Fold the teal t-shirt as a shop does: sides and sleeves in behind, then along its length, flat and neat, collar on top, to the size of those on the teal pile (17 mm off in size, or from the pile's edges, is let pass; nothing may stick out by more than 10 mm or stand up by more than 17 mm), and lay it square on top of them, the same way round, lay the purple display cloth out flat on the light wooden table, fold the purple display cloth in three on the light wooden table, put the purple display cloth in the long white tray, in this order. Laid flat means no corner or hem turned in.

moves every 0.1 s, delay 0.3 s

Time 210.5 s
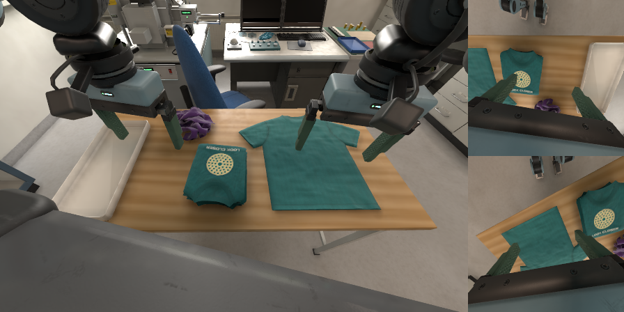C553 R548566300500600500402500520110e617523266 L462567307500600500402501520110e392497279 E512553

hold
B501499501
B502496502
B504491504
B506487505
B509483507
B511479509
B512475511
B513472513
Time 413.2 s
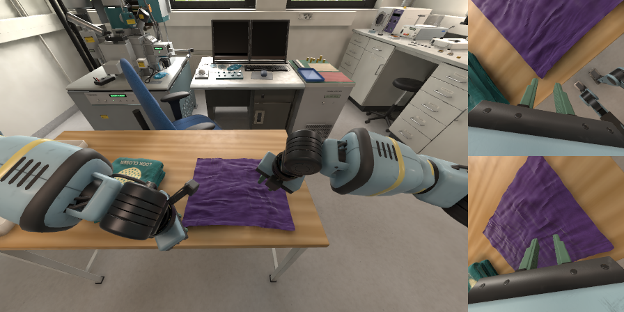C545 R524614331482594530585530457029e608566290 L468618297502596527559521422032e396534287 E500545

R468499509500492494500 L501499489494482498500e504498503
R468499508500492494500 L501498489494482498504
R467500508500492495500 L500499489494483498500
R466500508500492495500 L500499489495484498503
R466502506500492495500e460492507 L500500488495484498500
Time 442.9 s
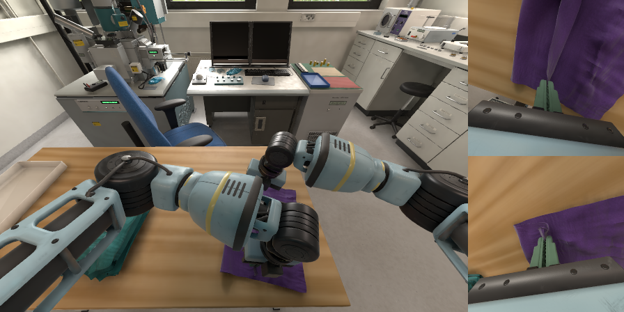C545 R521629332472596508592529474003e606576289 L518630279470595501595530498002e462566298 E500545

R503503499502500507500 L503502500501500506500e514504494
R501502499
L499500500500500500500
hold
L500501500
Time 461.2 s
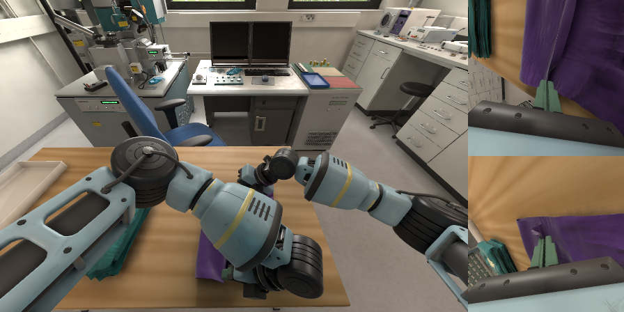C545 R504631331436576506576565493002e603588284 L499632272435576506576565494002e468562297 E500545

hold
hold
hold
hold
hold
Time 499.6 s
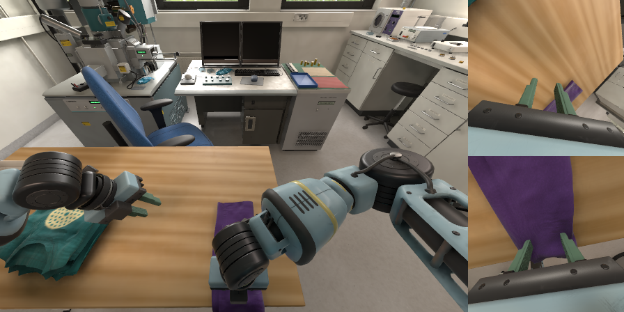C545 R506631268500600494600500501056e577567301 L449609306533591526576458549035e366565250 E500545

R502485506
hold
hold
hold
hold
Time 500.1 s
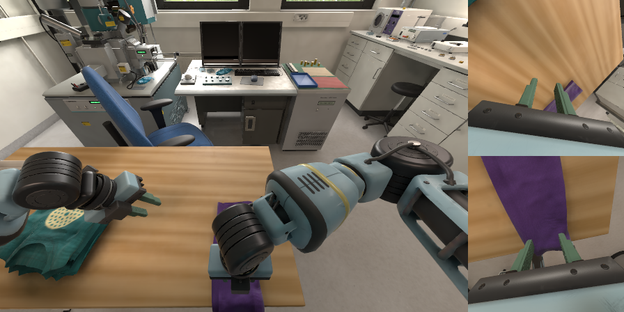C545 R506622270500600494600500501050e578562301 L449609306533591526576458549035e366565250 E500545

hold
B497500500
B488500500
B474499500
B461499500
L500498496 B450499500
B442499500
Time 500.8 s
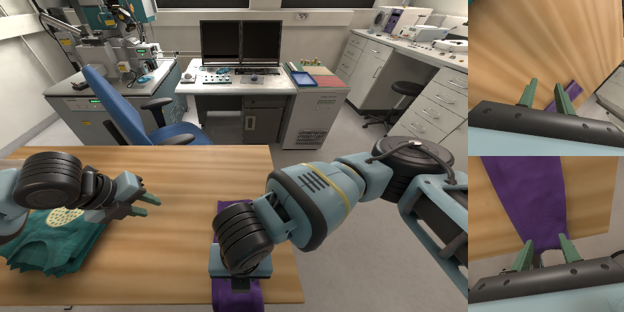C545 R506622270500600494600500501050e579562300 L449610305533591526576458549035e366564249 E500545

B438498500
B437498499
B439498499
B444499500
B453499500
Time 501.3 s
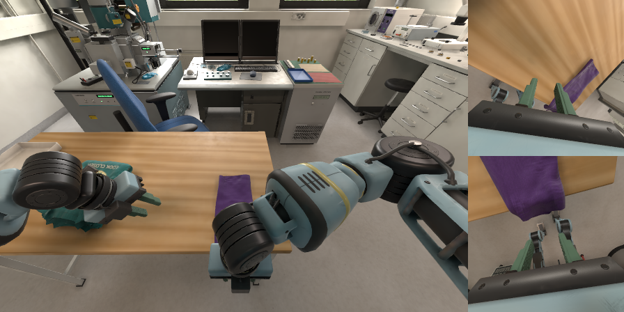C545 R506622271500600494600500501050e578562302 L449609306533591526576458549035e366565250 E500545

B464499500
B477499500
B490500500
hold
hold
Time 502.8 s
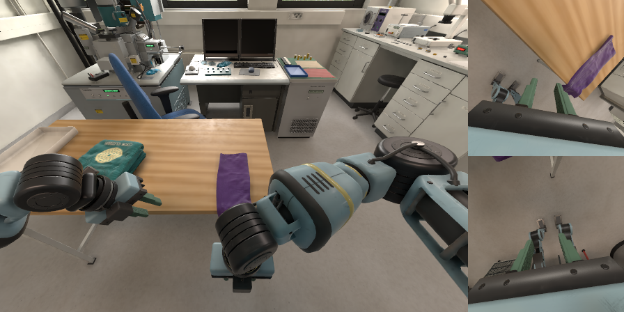C545 R507623272497600497600503498050e582562301 L450611306534589529575455549038e365565250 E500545

R506504510506506509500 L510509498505497495504
R506504511506506510500 L512509499506497494500
R506505512507507511503 L513509499507496494503
R506505513508508512500 L513510499507496494500
R506505513508508512500 L514511498507496493503
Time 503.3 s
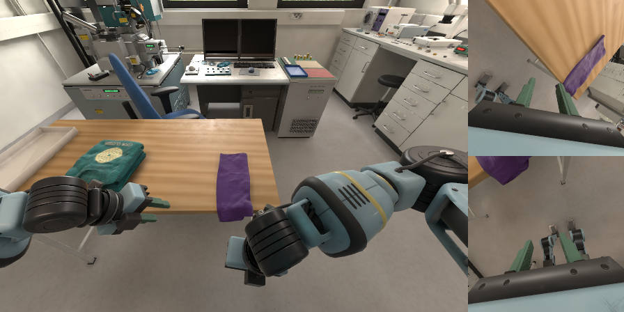C545 R510625277480598508597521489053e595566297 L456615305541583539567444548042e365568247 E500545

R506506513508509512500 L514511499507496493500
R506506512508509513503 L514511499508496493503
R506506512509509514500 L515511498508496492500
R505505512509509514500 L515511498508496492503
R504506512509509514500 L515511498509496492500
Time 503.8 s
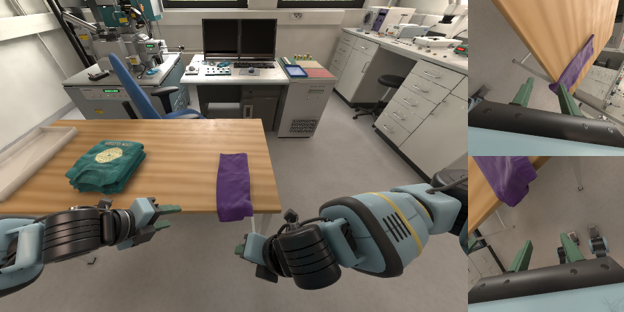C545 R513628284461588526587544479059e610573288 L463620305547571553556430544051e367576245 E500545

R504506512509509514503 L516511498509495492503
R504506511510510514500 L516511498508495492500
R503505511510510514500 L516510499508495492503
R502505510509509514500 L516510499509496492500
R501505510509509514504 L515510498509496492503
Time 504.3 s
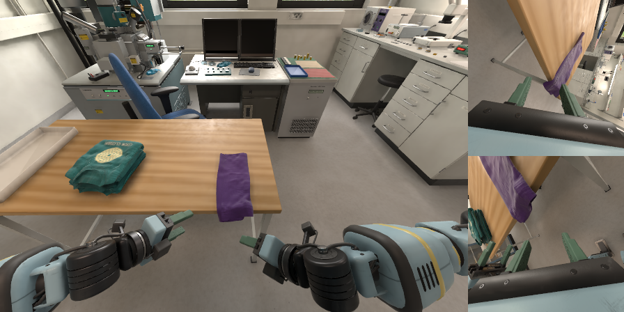C545 R515631291447570547568569474062e621584273 L472626303552554566541416537057e371589240 E500545

R500506509509510513500 L515510497508495493500
R500505509509509513500 L515509498508495493500
R499505507509508513500e498520480 L515509498508496493500
R499505506509508512503e495519482 L514509498508496493504
R498504506508508512500 L513508498507496493500
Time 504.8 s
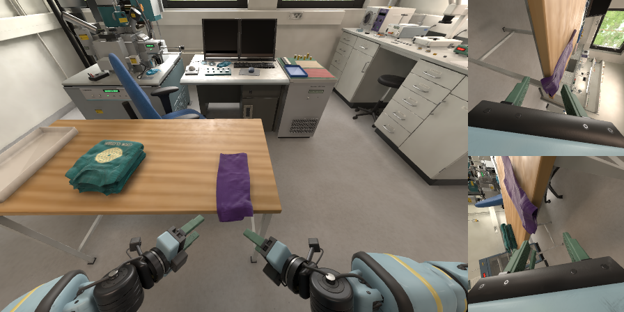C545 R516634296442547566543587477066e624596259 L480632302552536577526407526063e380605230 E500545

R499503506508508511500 L513507498507496494500
R499504505507507511500 L512507498506497494500
R498503504507507510500 L512506498506497494504
R498503503506506509500 L510505499506497495500e520513484
R497503502505506508503 L510505498505497496500e519511486
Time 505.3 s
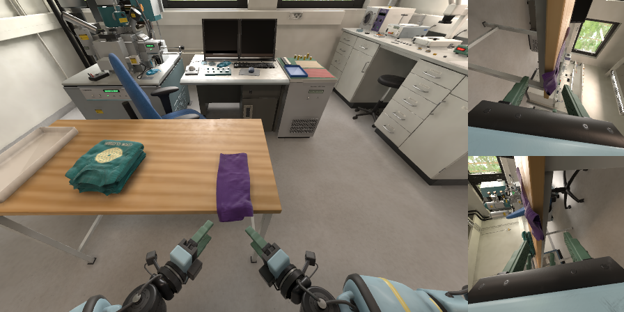C545 R515636299444524580520597485069e621606250 L487636301550520584513402515067e392617218 E500545

R498503503505505507500 L508505498504498496500
R498502503504504506500 L507504498503498496500
R499501501503502504500 L504503499502499498500
hold
R500500500
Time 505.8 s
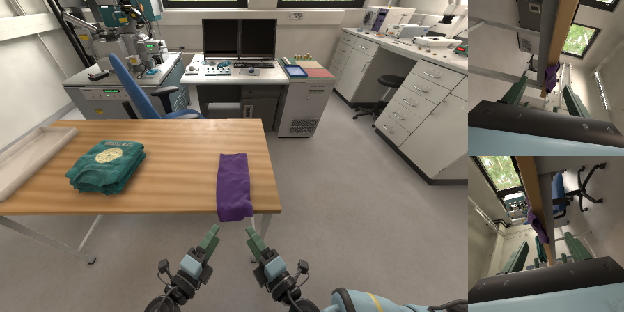C545 R514638301450508586505600493072e616612246 L492639300547508588504400507071e402623211 E500545

hold
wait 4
L500499501
hold
hold
hold
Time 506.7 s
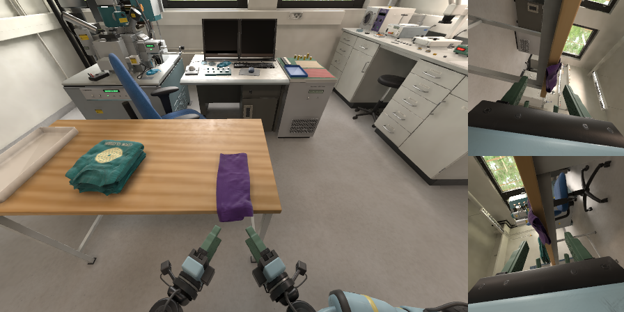C545 R514638301451507587503600494072e615613246 L492639301547508588503400507071e402623211 E500545

R499500506 L502500506
R497499512500501500496 L504499512500500500497
R495498518 L505498518
R494498520 L506498520500500500495
R494498522e494498515 L507498522
R495498521500500500496 L507498521
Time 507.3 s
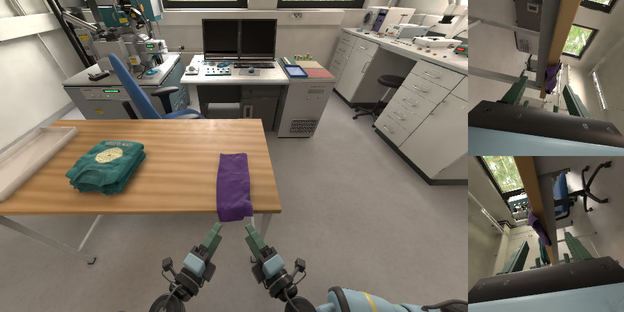C545 R513638304452507587503600494068e613613247 L493638304547507588503400507068e404624214 E500545

R495498519 L506498518
R496499515 L504499514
R498499508 L502500508
hold
hold
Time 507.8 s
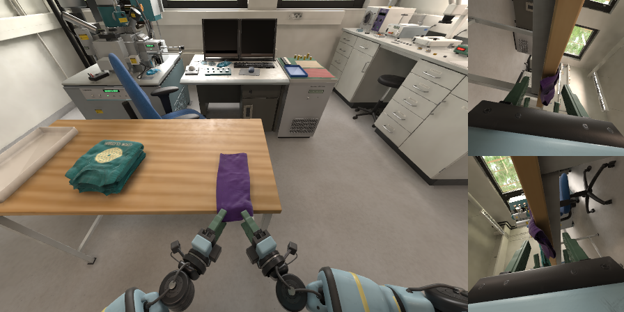C545 R510636315451507587503600494064e610613253 L497637315547507588503400506065e408626222 E500545

hold
R500499500499500500492 L500498500500500500491
R500497500500500500482 L500497500500500500481
R500494500 L500495499
R500493499500500500490 L500494499500500500489
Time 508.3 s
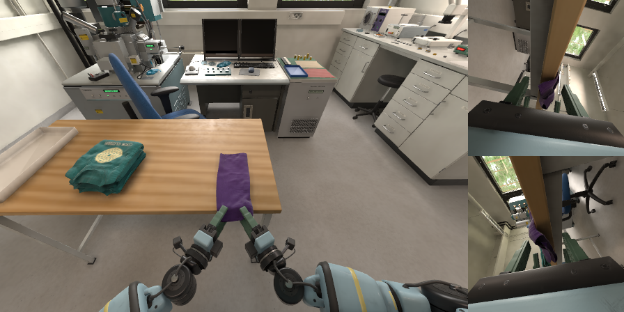C545 R510636316451507587503600494056e610613254 L497637316547507588504400506060e408626223 E500545

R500493499 L500493500
R500493500500500500490 L500491500501500500489
R500493500 L500488500
R500493500500500500496 L500483501503500499490
R500495500 L500481501
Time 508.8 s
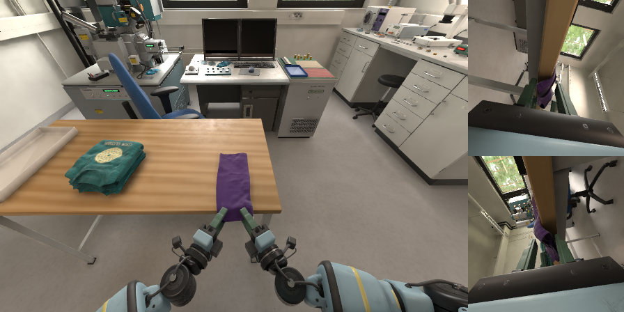C545 R509633315451507587503600494026e611612254 L497636315547510588504400509031e407626223 E500545

R500496499 L500479501
R500497499 L500479501
hold
L500479501
hold
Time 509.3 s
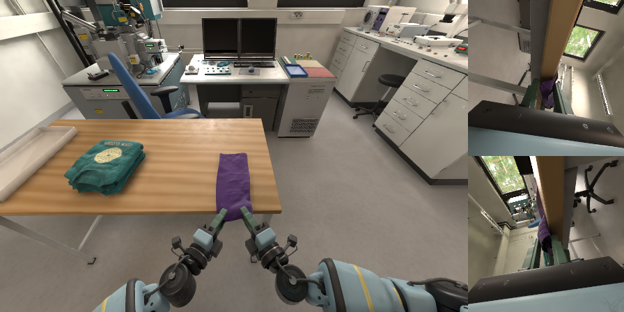C545 R510630316451507587503600493022e611611254 L497637315547513587504401512029e406625225 E500545

hold
hold
R500500497
R500500496
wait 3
L500489501507499499510
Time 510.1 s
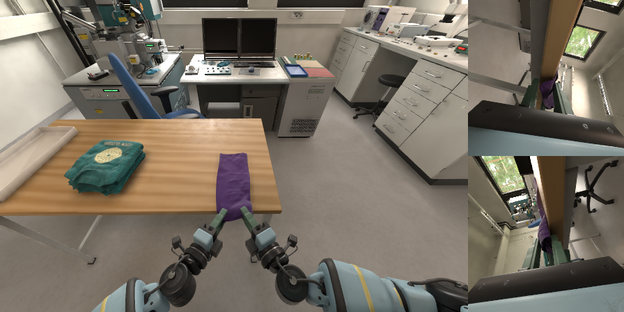C545 R510631315451507587503600493022e611611254 L497637315547513587504401512029e406625225 E500545

L500498500
L500504499
L499506498
L499503497
L500501495
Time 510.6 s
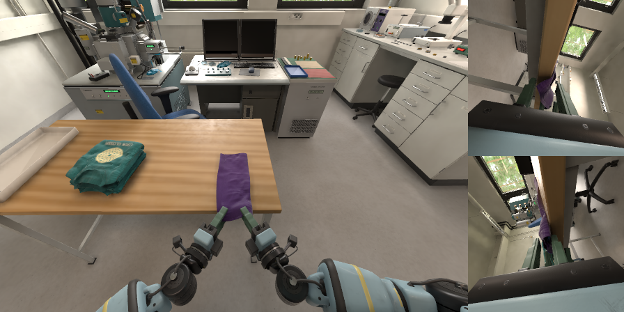C545 R510631316451507587503600494022e611611255 L497637316547508588504400507039e409626223 E500545

hold
L500500498
hold
L500500500
L500500500500501500495
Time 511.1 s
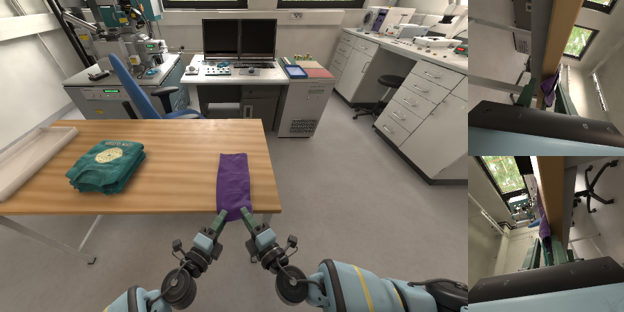C545 R510631316451507587503600494022e611611254 L497637314546507588504400506039e409626221 E500545

L500498500
L500496500500500500491
L500494500
L501493500
hold
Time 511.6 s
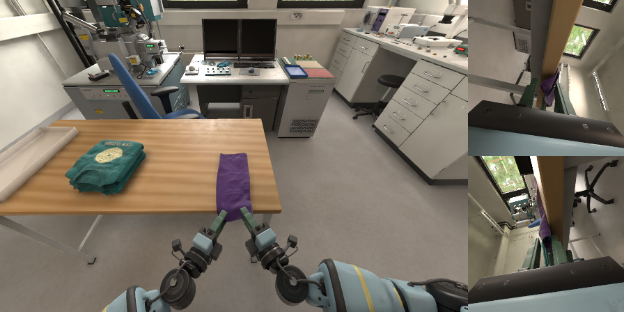C545 R510631316451507587503600494022e611611254 L497637314547507588504400506030e408626221 E500545

hold
hold
R500499500 L499495500500500500496
R500498499500500500503 L499491500500500500494
R500496499 L500489500
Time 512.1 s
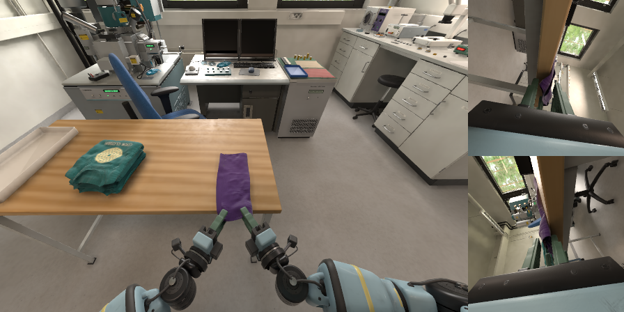C545 R510631316451507587503600494022e611611254 L497635314547507588504400506030e408626222 E500545

R500495500 L500489501
R500494501 L500490502
R500494502 L500492502
R500495504 L501495504
R500498507e500496507 L501498506
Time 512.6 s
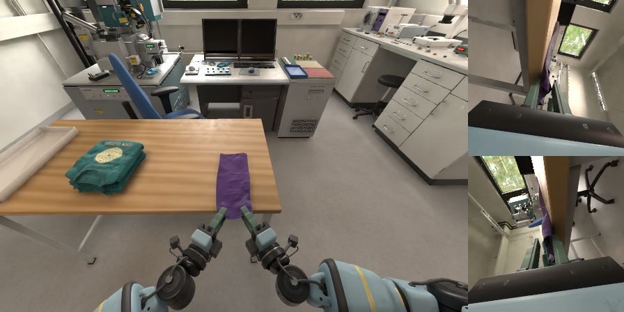C545 R510629316451507587503600494025e612611255 L497630315547507588504400506024e406625224 E500545

R500500507 L500499506
R500500506 L499500505
hold
R500500501 L500500501
hold
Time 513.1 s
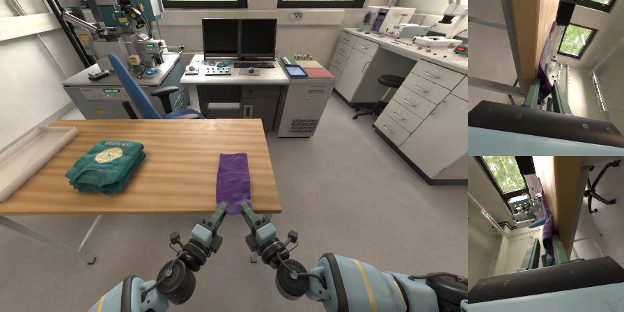C545 R510628318451507587503600494025e612610257 L497628317547507588504400506024e406625227 E500545

hold
hold
hold
R500500501
R500500502
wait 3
R500500500500500500495 L500500500500500500493
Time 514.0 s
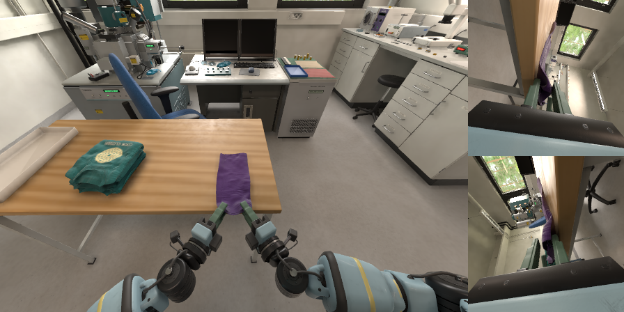C545 R510628319451507587503600494025e611610257 L497628317547507588504400506024e406625227 E500545

L500500499
hold
hold
R500500499500500500496 L500501500500500500497
hold
R500501499
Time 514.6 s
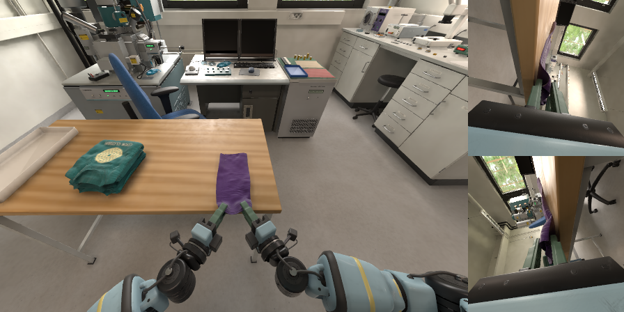C545 R510628319451507587503600494020e611610257 L497628317547507588503400506017e406625227 E500545

hold
hold
R500500500500500500494 L500500499500500500496
hold
L500501499
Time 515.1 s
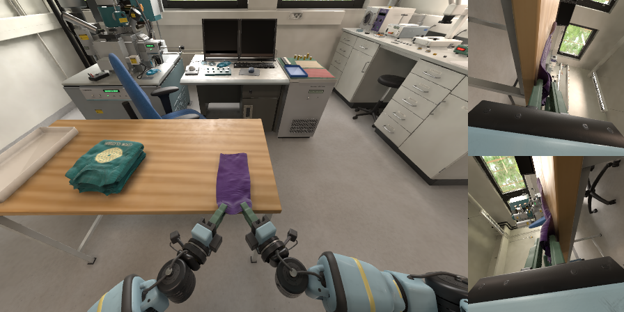C545 R510628319451507587503600494016e611610257 L497629317547507588503400506015e406625227 E500545

hold
hold
hold
R500500500500500500495 L500500500500500500494
R500501500500500500495 L500500500500500500494
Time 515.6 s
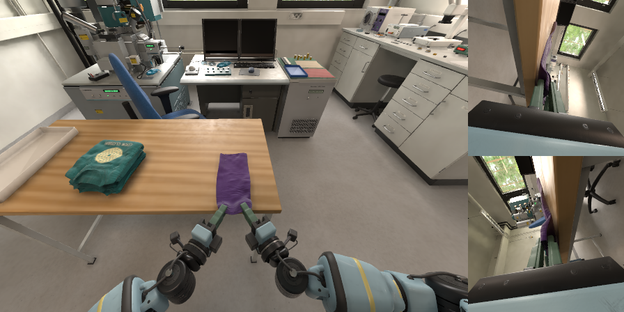C545 R510628319451507587503600494010e611610257 L497629317547507588503400506011e406625226 E500545

L500500499
hold
hold
hold
R500500499500500500490
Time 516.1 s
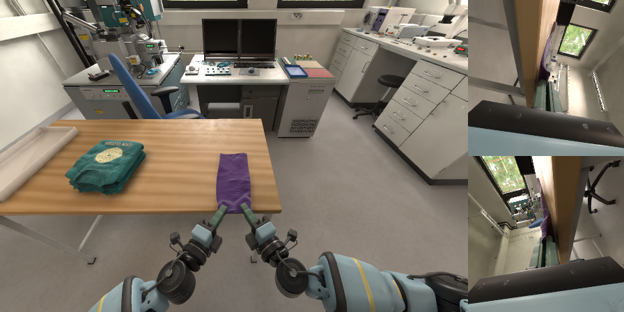C545 R510628319451507587503600494004e611610257 L497629316547507588503400506004e406625226 E500545

hold
R500500500
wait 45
R500495501499500500500 L500495502499500500500
R500490502498500500500 L500490503497500500500
R500487504497500500500 L500487503496500500500
R500486504496500500500 L500486503496500500500
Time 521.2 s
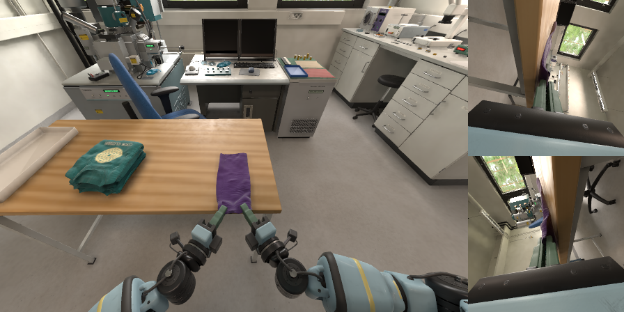C545 R510628319451507587503600493004e611610257 L497629316547507588503400507004e406625227 E500545

R500484504496500500500 L500484505496500500500e494493520
R500483505495500500500 L500483506495500500500e494492523
R500481507495500500500 L500480507495500500500
R500479508494500500500 L500479507494500500500
R500477509494500500500 L500477509494500500500
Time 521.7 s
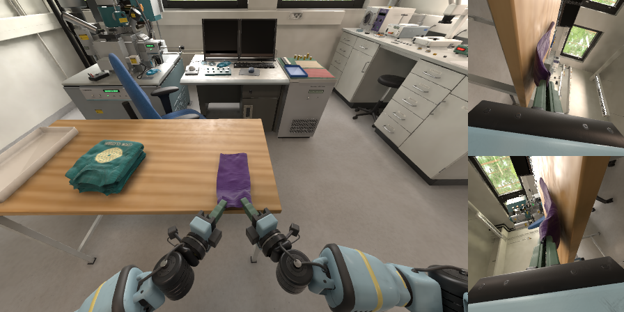C545 R510620321451513586503599487004e613606261 L497621319547513587503401513004e403621236 E500545

R500476510493500500500e501481520 L500476510493500500500
R500475512493500500500 L500474511493500500500
R500474513492500500500 L501472512493500500500
R500472514492500500500 L500471514492500500500
R500470515492500500500 L500470515492500500500
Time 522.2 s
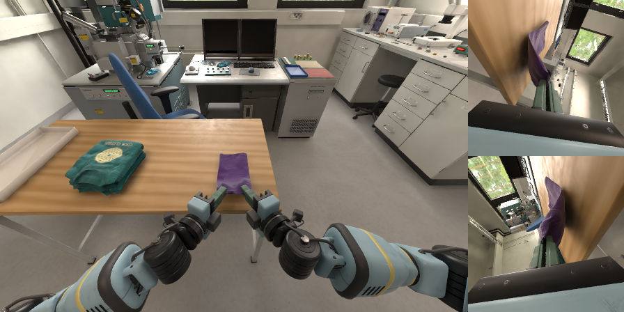C545 R510608325451523584503597476004e613597270 L497609323547523585503403525004e402616250 E500545

R500470517491500500500 L500469517491500500500
R500469518491500500500 L500468518491500499500
R500468519491500500500e497468520 L500468520491500500500
R500468520491500500500e496467519 L500468520491500500500
R500468521491500500500e495468517 L500466521491500500500
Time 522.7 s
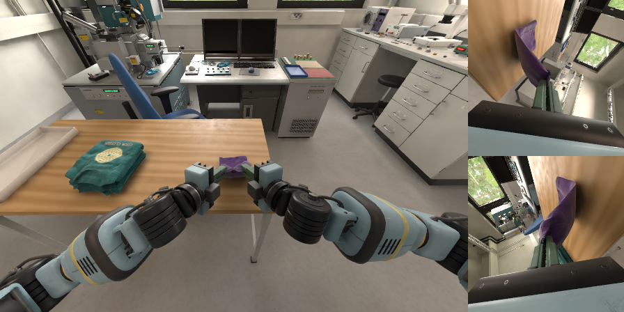C545 R509593333451535580504592462004e612584281 L497593331547536581503408539004e406607267 E500545

R500468522491500500500 L500466522491500500500
R500468523491500500500 L500467523491500500500
R500468524491500500500 L500468523492500499500
R501468524491500500500 L500468524492500499500
R500470524492500500500 L500468524492500500500
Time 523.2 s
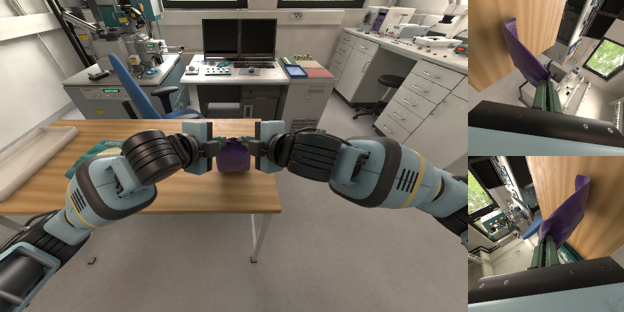C545 R509576345451548573504585447004e609568290 L497575343547549574503416553004e412592284 E500545

R500471524493500501500 L500469524492500500500
R500472524493500501500 L499471525493500500500
R501472525493500500500 L499473525494500500500
R500474524493500500500 L500474524494500500500
R500476523494501500500 L500476523494500500500
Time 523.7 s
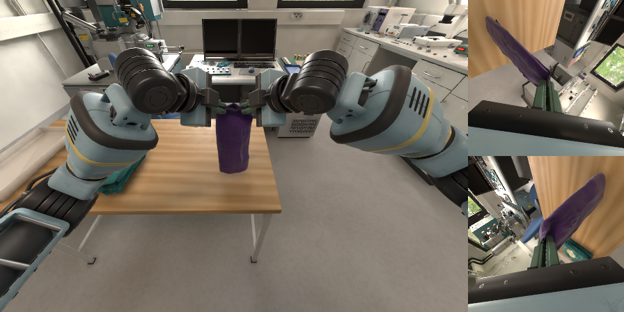C545 R509559358451558565504576435004e602555295 L497559356547559566503425566004e420576295 E500545

R500478523495501500500 L500477523495500500500
R500479523496500500500 L500478522496500499500
R500481521496500500500 L500480521496499499500
R501483520496500500500 L500482520496499500500
R501484519497501500500 L500484519497500500500
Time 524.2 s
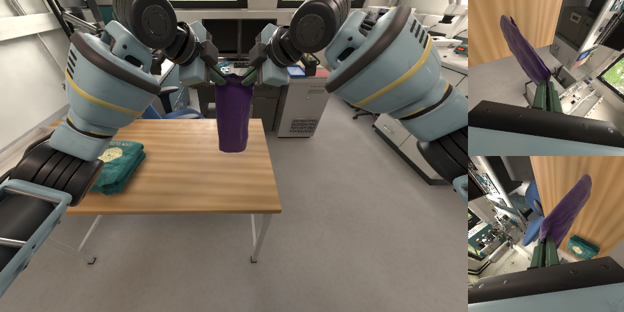C545 R509546370451566558504568427004e591545299 L496546369547566559503432573004e428560300 E500545

R501486518497501500500 L499486518497500500500
R500487517498500500500 L500487516
R500488515498500500500 L500488515498500500500
R500491512 L500490513
R500494507499500500500 L500494507
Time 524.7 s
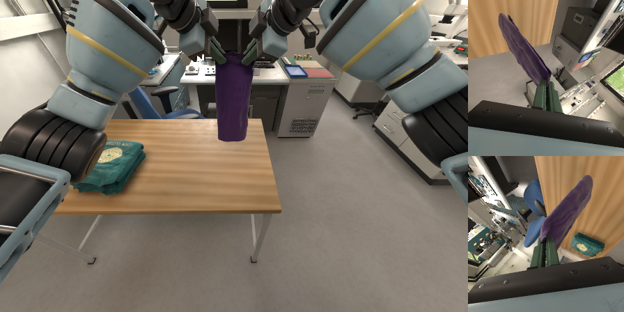C545 R509538381451569553504563422004e580537301 L496537379547570554503438578004e436547302 E500545

hold
hold
hold
hold
hold
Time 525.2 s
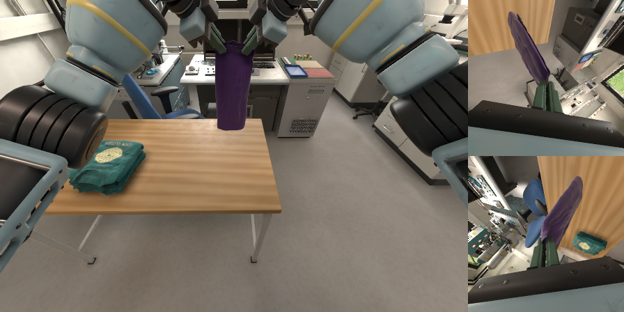C545 R509534385451570552505561421004e575533301 L496534383547570553503439579004e439542302 E500545

hold
hold
hold
hold
L500500500499500500500
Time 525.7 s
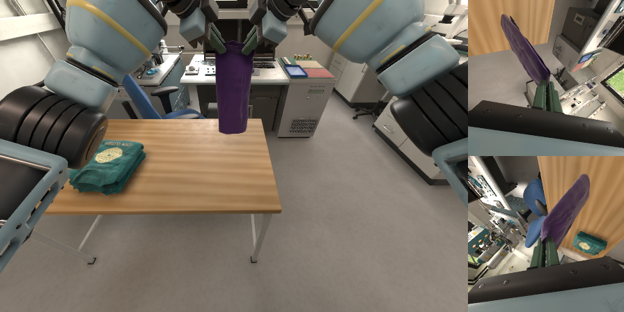C545 R509534385451570552504561421004e575533301 L496534383547570553503438579004e439542302 E500545

hold
L500499500
hold
B501501500
B501503500
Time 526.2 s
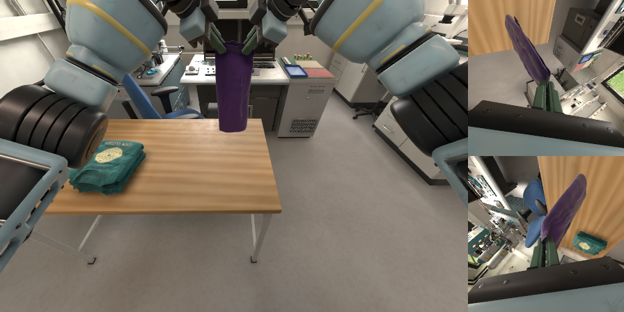C545 R509534385451570552504561421004e575533301 L496534383547571553503439579004e439541302 E500545

B500505500
B500507500
B501509500
B501510500
B501512500
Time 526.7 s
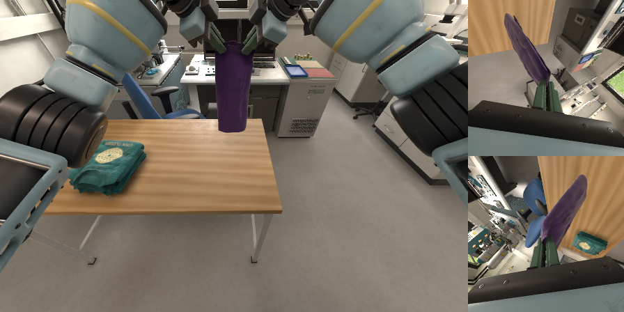C545 R509534385451570552504561421004e574533301 L496534383547571553503439579004e438541301 E500545

B501514500
B502515500
R499500500 B502516500
B502518500
B502520500
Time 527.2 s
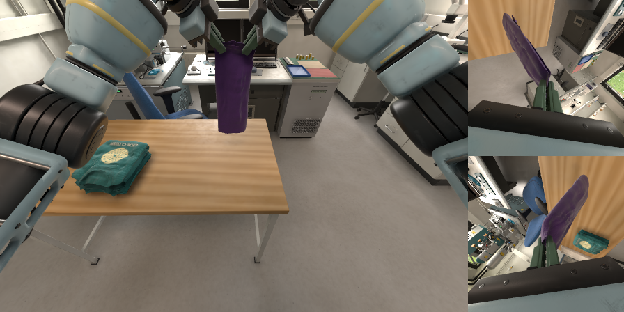C545 R509534385451570552504561421004e574533301 L496534383547571553503439579004e438541302 E500545

B502521500
L499500500 B502523500
B502524500
B502525500
B503527500
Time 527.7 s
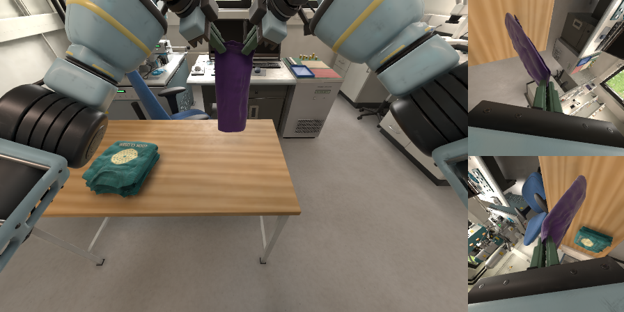C545 R509534385451570552504561421004e574533301 L496534383547571553503439579004e438541302 E500545

B503528500
B503529500
B503531500
B503532500
B503533500
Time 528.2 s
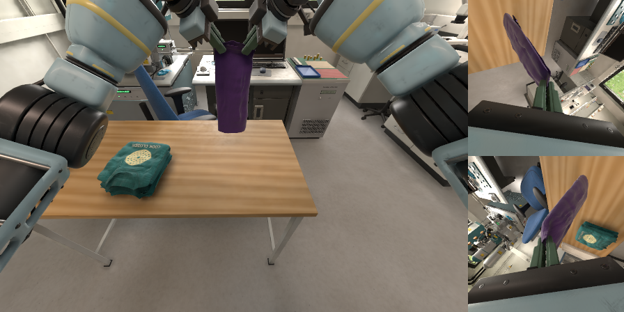C545 R509534385451570552504561421004e573533301 L496534384547571553503439579004e437541302 E500545

B503534500
B503535500
B503536500
B504536500
B504537500
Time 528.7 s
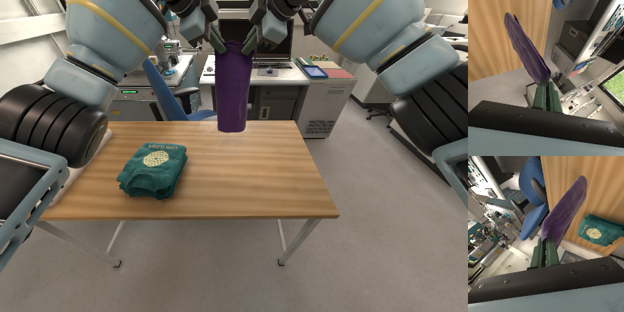C545 R509534385451570552504561421004e573533301 L496534384547571553503439579004e437541302 E500545

B504538500
B504539500
B504539500
B503540500
B503541500
